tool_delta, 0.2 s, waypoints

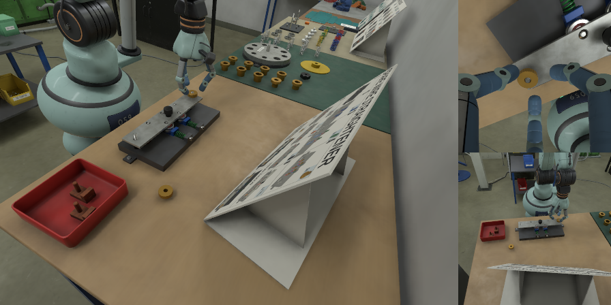R -69 333 619, -1 100 0, -100 -1 -7, 42, tips 0 -29 147, 25 14 146, -25 15 146. Base. Camera 423, 8 68 73, 99 -12 0

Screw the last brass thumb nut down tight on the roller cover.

R541505496500500457501t500500499i500500500m500500500 B500500500
